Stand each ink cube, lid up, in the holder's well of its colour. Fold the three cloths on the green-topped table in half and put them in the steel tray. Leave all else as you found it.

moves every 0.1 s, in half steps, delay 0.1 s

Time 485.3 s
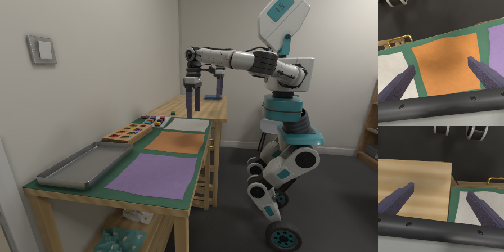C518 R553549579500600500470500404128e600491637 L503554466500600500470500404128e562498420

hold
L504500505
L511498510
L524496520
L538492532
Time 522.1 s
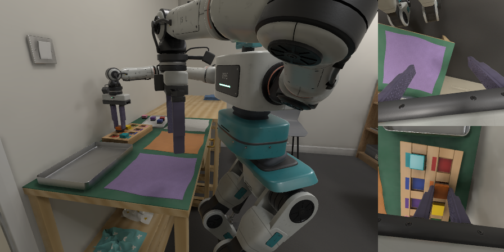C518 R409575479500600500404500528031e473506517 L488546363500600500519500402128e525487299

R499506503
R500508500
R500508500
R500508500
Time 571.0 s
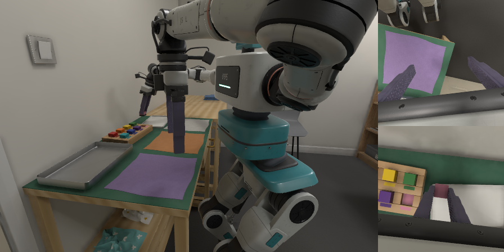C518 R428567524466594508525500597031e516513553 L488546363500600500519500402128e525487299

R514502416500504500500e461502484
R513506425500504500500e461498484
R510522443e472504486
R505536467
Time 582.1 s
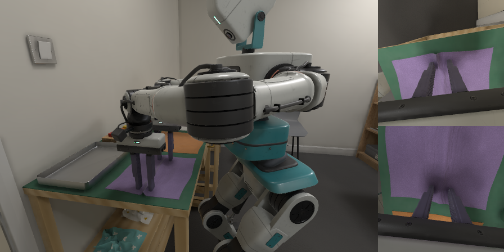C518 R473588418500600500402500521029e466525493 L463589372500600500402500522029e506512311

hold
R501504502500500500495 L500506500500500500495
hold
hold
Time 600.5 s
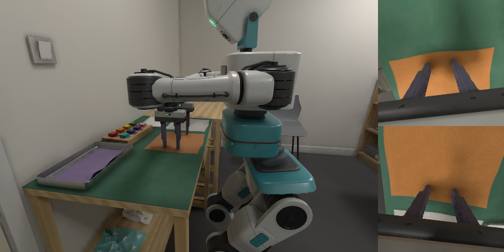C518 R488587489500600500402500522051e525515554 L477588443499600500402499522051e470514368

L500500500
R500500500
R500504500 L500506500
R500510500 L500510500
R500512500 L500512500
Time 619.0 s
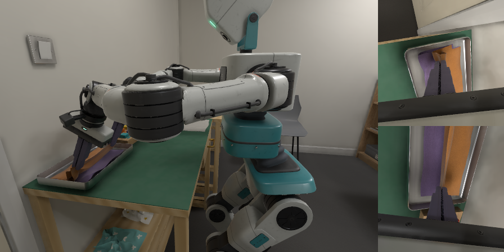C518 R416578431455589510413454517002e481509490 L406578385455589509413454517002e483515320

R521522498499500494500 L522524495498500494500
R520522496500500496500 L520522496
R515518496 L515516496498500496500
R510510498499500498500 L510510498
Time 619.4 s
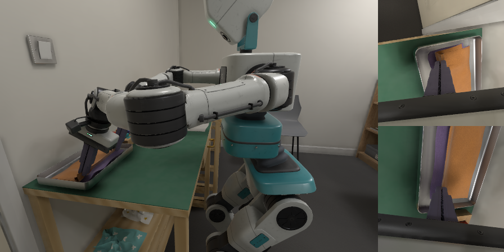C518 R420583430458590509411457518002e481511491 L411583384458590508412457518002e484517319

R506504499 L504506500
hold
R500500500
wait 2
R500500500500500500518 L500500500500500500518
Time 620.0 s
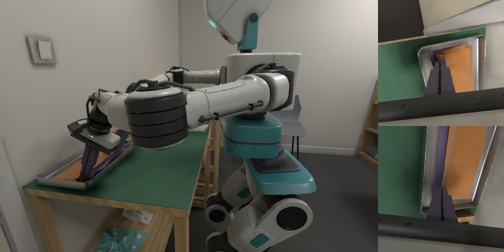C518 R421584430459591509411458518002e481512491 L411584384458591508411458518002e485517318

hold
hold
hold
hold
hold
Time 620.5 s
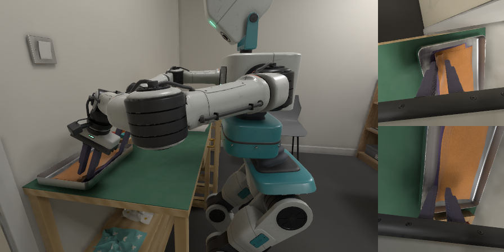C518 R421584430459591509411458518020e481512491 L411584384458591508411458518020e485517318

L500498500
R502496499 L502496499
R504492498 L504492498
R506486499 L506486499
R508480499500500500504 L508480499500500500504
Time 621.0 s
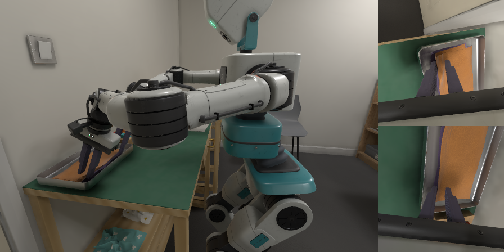C518 R421583430459591509411458518020e481512492 L412583384458591508411458518020e485517318

R512472497 L512472497
R515466496500500500516 L515466496500500500516
R518462497 L518462497
R518458497500500500512 L521458498502500499527
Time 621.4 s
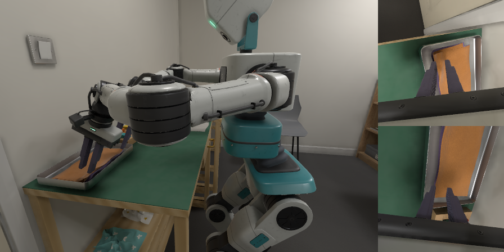C518 R424577429458591509411458518036e481509492 L414577383458591508411457518022e486515316

R520456496 L520456496
R520458496 L520458496
R516466497 L514464498
R512476497 L512476497
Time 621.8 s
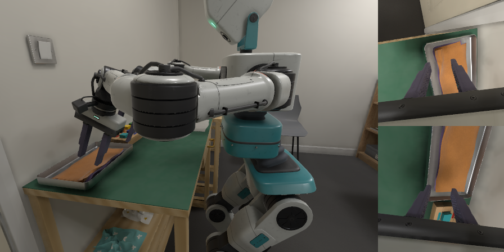C518 R428568429458590509411457518048e482504494 L419568382458590509411457518049e488512314

R506488499 L506488499
R502496499502500499503 L502496499
hold
hold
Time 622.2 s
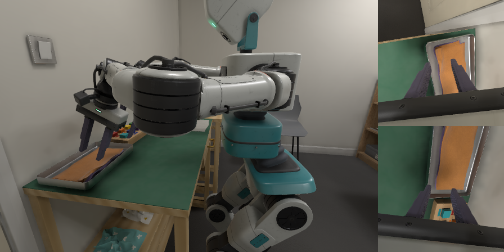C518 R430564428459591509411458517048e482502493 L420564382459591509411458518049e489510313

hold
hold
hold
B500500496
B500500486
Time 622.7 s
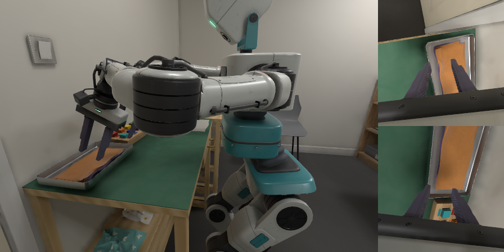C518 R430564428459591509411458517051e482502493 L420564382459591509411458518049e489510313

B500500472
R499500503 L499500503 B500500457
R500500504 L500500504 B500500445
B500500436
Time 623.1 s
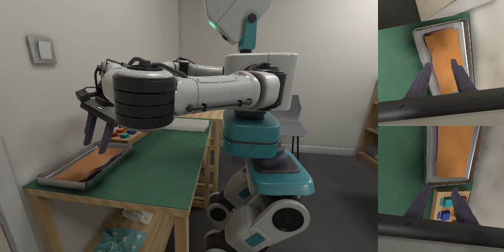C518 R431564445460591514414458528051e491502503 L416564400460591514414458529049e476510323

R501500502498502501500 B500500431
B500500429
R500500500500500500500 B500500430
B500500435
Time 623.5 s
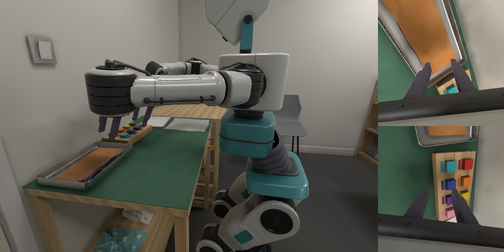C518 R438564470463591521421458545051e505502514 L415564429463591521421458544049e461510339

B500500443
B500500453
R499500498 B500500466
B500500481
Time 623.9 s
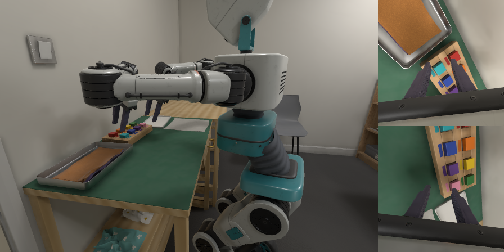C518 R447565490467591527429458557051e522502524 L418564453467591526429458556049e448510359

R498500496 L499500498
L498500496
hold
hold
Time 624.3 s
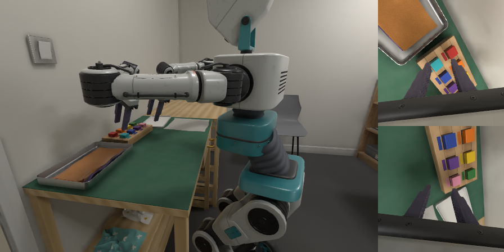C518 R448565492468591528430458558051e525502524 L418564455468591527430458558049e446510363

hold
R505500507499498498500 L507500506499498498500
R511500515499496498500 L516500513499496498500
R520502526498494496500 L527500523498494496500
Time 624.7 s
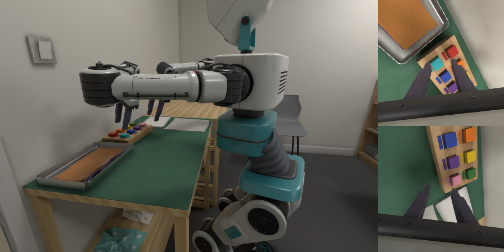C518 R449565493468591527429458557051e526502526 L420564457468591527429458557049e445510364

R529502538498492494500 L539502531498492494500
R536502548494490492500 L550504541497490493500
R542504556494490492500 L557504547494490492500
R543504560496488491500 L561504550493488490500
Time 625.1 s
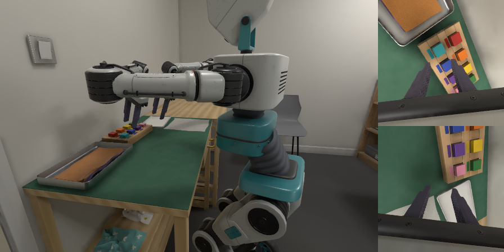C518 R456565501470593522424463554051e532502533 L428565464471593523424463553049e444510372

R543504560495488489500 L563502551495488489500
R545502559495488489500 L563502549496488491500e504492570
R545502559496488491500 L563504549496488491500e509488570
R545504559496488491500 L563504549496488491500
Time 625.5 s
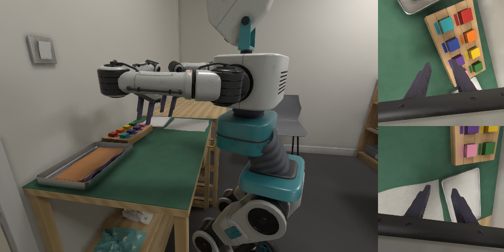C518 R465566514475595517417470547051e544503543 L442565475476596517417470547049e444509388

R543504560495488489500 L563502551496488491500
R543502560495488489500 L563502551496488491500
R545502559495488489500 L563504551496486491500
R546502561496488491500 L563504551496486491500
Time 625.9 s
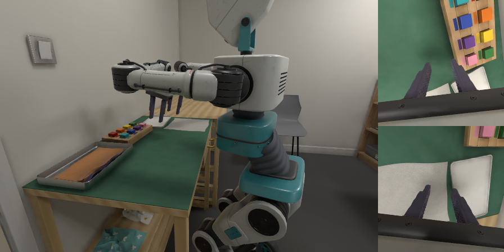C518 R475566527481598511411478540051e555505550 L456566486481597511411478540049e448508404

R544502562496488491500e545498518 L563502551496488491500
R543502560496488491500 L563502549496488491500
R542502558498488490500 L561504550496488491500
R545508559497488488500 L562506552496488491500
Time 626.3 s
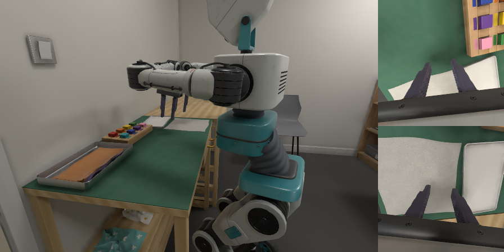C518 R485567540487599506406485532051e565505554 L470567496487599506406486531049e455508419

R545510559495488489500 L563508551498488490500
R545522555496488491500 L559522546497488488500
R543534549496490491500 L554536544496490491500
R538550542498494490500 L546550537497494493500
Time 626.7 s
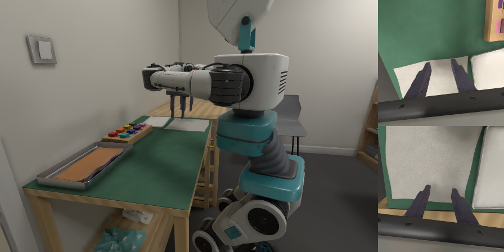C518 R495570553494600502403493524051e573507556 L483570507495600502403494523049e465510433

R532558534499498492500 L537558530499498494500e529524527
R525558522499500494500e510518502 L527558521502500495500
R518552516e508512503 L518552516500502496500
R511538510501500497500 L511538510
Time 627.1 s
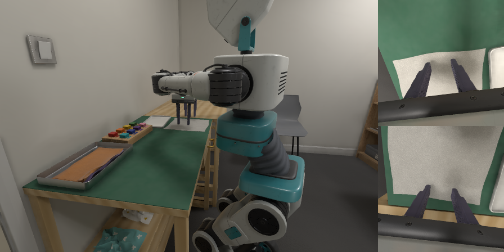C518 R501582559499600500402499522051e577512557 L491582513499600500402499521049e472515440

R507526506 L507526506
R503512501 L503512503502500499500
hold
hold
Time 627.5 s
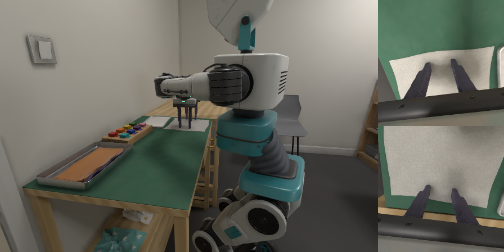C518 R503587560500600501402500522051e577513557 L492587514500600500402500522049e474518441

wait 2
R500500500
R500506500 L500504500
R498512501 L500510500
R498514501 L500514500
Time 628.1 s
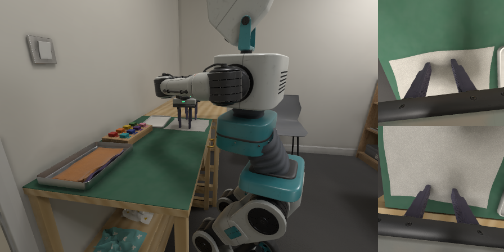C518 R502588560500600501402500522051e577514557 L492588514500600500402500522049e474519441

R500512500 L500512500
R500508500500500500497 L500512500
R500508500500500500496 L500510500
R500508500498500501509 L500508500
R500506500498500501504 L500508500500500500494
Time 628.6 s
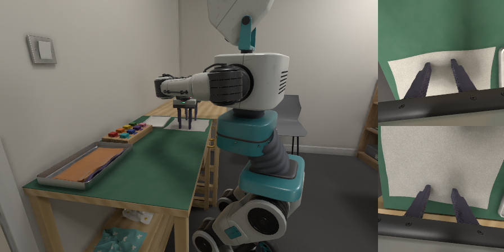C518 R502588560500600501402500522051e577514557 L492589514500600501402500522049e474519441

hold
L500506500
R500508500500500500500
R500506500500500500490
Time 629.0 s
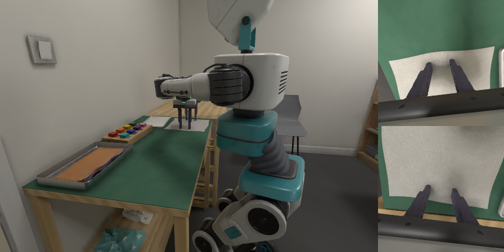C518 R502588560500600501402500522046e577514557 L492589514500600501402500522043e474520441

hold
R500506500500500500509
hold
hold
L498508501
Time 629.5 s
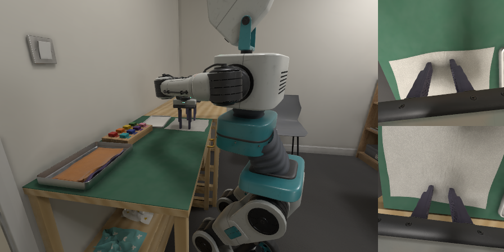C518 R502588560500600501402500522038e577514557 L492589514500600501402500522043e474519441

hold
R502508499
R502508499499500498494 L498506501500498500495
hold
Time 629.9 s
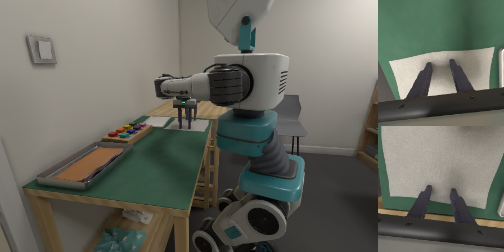C518 R502588560500600501402500522045e577514557 L492589514500600501402500522043e474519441

L498508501500500500500
hold
hold
hold
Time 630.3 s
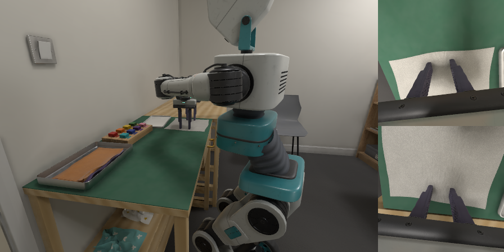C518 R502588560500600501402500522040e576514557 L492589514500600501402500522043e474520441

R502510499 L498506501
hold
R502508499500500500494 L500508500500500500494
hold
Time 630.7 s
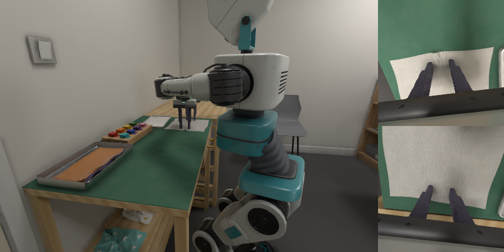C518 R502588560500600501402500522040e577514557 L492589514500600501402500522033e474520441

hold
hold
L498506501
hold
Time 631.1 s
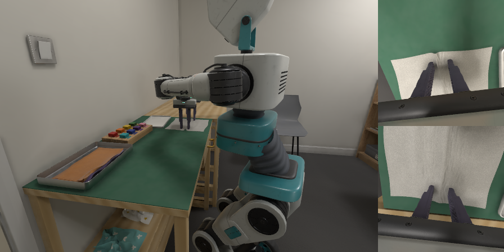C518 R502588560500600501402500522034e577514557 L492589514500600501402500522033e474520441

R500508500498500501495 L498508501500500500495
hold
hold
hold
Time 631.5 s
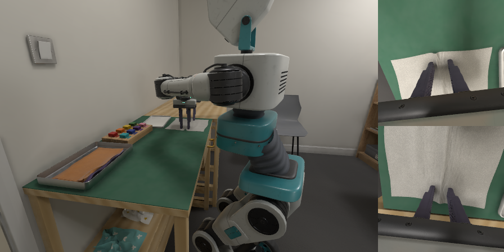C518 R502588560500600500402500522030e577514557 L492589514500600501402500522033e474520441

hold
L500506500
R500508500500500500494 L500506500500500500494
L497508499
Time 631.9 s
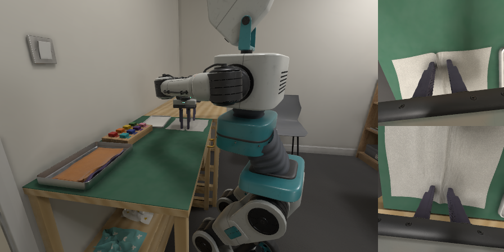C518 R502588560500600501402500522030e577514557 L492589514500600501402500522023e474520441

hold
hold
R501508502500500500494 L498506501498500501495
hold
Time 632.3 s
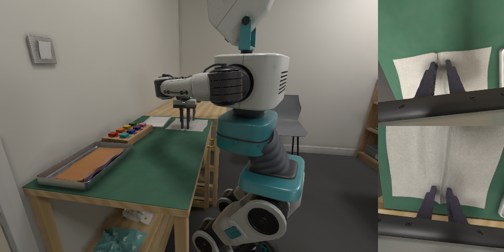C518 R502588560500600501402500522019e577514557 L492589514500600500402500522019e474520441

R500508500500500500495 L498508501500500500495
hold
R500508500500500500494 L497508499500500500495
hold
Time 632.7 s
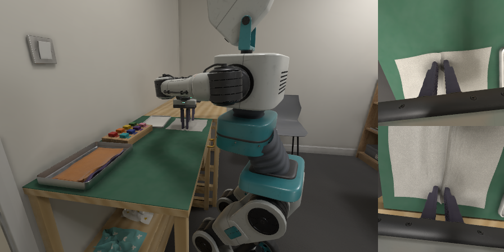C518 R502588560500600501403500522009e577514557 L492589514500600500402500522010e474520441

R500508500500500500497 L497506499500498500497
hold
L496508500
hold
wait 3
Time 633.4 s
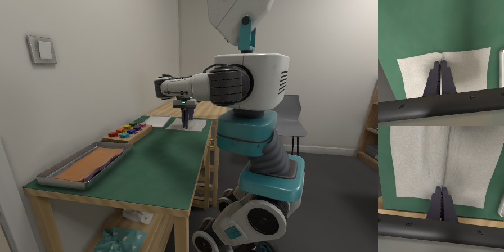C518 R502588560500600501403499522003e577514557 L493589514501600501402500521005e474520441

hold
hold
L496506500
hold
L496508500
hold
hold
L496506500
hold
L496508500
hold
hold
hold
L496506500
hold
L496508500
hold
hold
L496506500
hold
L496508500
hold
hold
hold
L496506500
hold
L496508500
hold
hold
L496506500
hold
L496508500
hold
hold
hold
L496506500
hold
L496508500
hold
hold
hold
L496506500
hold
L496508500
hold
hold
hold
L496506500
hold
L496508500
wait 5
R498502501 L498502501500500500500
hold
R500502500500500500495 L498502501500500500495
hold
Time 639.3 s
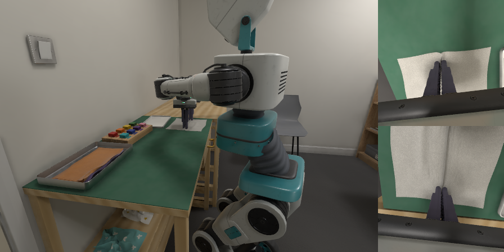C518 R502588560500600501403500522002e577514557 L493588514501600501402501521004e474520441

R500500500 L500500500
hold
hold
hold
R500500500500500500510 L500500500500500500510
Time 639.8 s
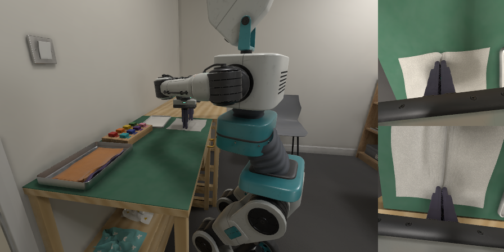C518 R502588560500600501403500522002e577514557 L493588514501600501402500521002e474520441

R500502500500500500507 L500502500500500500507
hold
hold
R500500500500500500494 L500500500500500500494
hold
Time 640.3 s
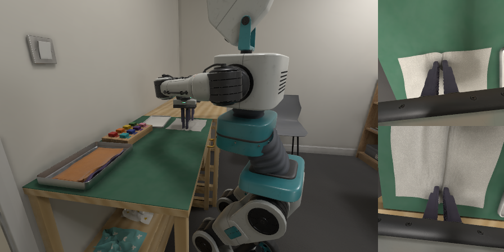C518 R502588560500600501403500522008e577514557 L493588514501600501402500521009e474520441

R500500500500500500495 L500500500500500500495
hold
hold
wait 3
R501496502 L497498499
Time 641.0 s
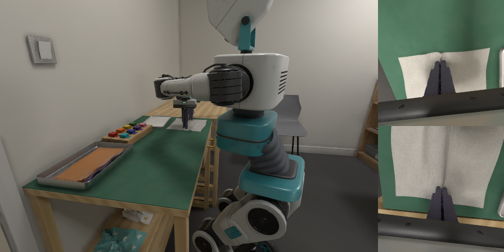C518 R502588560500600501403500522002e577514557 L493588514501600501402500521002e474520441

R503490501 L495490498498500501500
R502472499 L497472499499500503500
R500456500 L500456500
R500442500 L499442498
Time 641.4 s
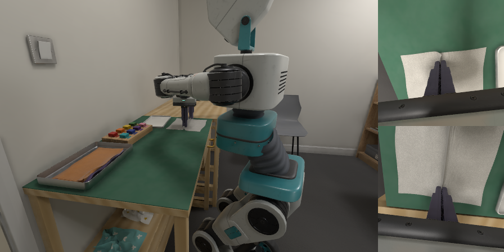C518 R502583560500600501403500522002e578512557 L492583514499600501402499521002e474517441

R500434500499498503500 L499434498
R500430500 L499430498501500502500
R501430502501500502500 L500430500
R500430500 L499430498499500503500
